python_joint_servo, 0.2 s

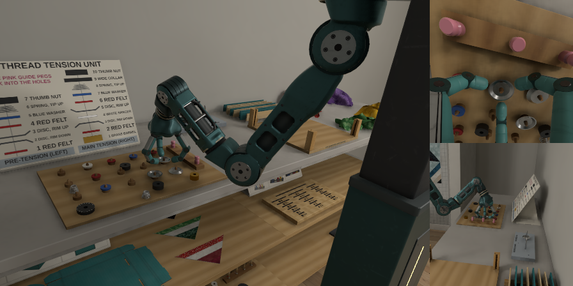R joints -31 21 112 -28 -101 -147, 465 171 16, 0 0 -100, -96 27 0, 47, tips 0 -32 137, 27 16 136, -27 16 136. Torso joints 616. Base. Camera -279 596 431, 71 -59 -37, -61 -79 9
arm.servo_j([-0.538, 0.364, 1.958, -0.491, -1.771, -2.571])
arm.gripper.move(0.047)
arm.move_thumb(0.000, -0.032, 0.137)
arm.move_index(0.027, 0.016, 0.136)
arm.move_middle(-0.027, 0.016, 0.136)
torso.move(0.616)
base.move(0.000, 0.000, 0.000)

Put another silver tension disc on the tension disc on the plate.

arm.gripper.move(0.038)
arm.move_thumb(0.000, -0.028, 0.137)
arm.move_index(0.023, 0.014, 0.136)
arm.move_middle(-0.023, 0.014, 0.136)
